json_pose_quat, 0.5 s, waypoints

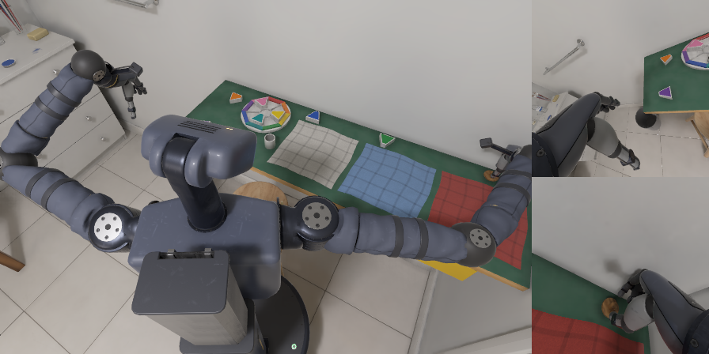R 332 -847 877, 9 -7 -99, 77 -62 12, 19, tips 15 23 124, 15 71 125, 6 43 75, -10 40 66, -21 39 59. L 501 286 1063, 0 0 -100, -100 0 0, 96, tips 15 12 123, 21 -106 124, 4 -106 125, -13 -107 122, -28 -104 102. Base. Camera -246 -140 1643, 60 3 -80, -1 -100 -5
{"right": {"position": [0.332, -0.847, 0.877], "rotation": [0.052, 0.900, 0.431, 0.025], "gripper": 0.019, "thumb": [0.015, 0.023, 0.124], "index": [0.015, 0.071, 0.125], "middle": [0.006, 0.043, 0.075], "ring": [-0.010, 0.040, 0.066], "little": [-0.021, 0.039, 0.059]}, "left": {"position": [0.501, 0.286, 1.063], "rotation": [0.000, 0.707, -0.707, 0.000], "gripper": 0.096, "thumb": [0.015, 0.012, 0.123], "index": [0.021, -0.106, 0.124], "middle": [0.004, -0.106, 0.125], "ring": [-0.013, -0.107, 0.122], "little": [-0.028, -0.104, 0.102]}, "base": [0.000, 0.000, 0.000]}

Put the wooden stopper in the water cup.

{"right": {"position": [0.331, -0.847, 0.858], "gripper": 0.018}, "left": {"position": [0.500, 0.286, 1.063]}}
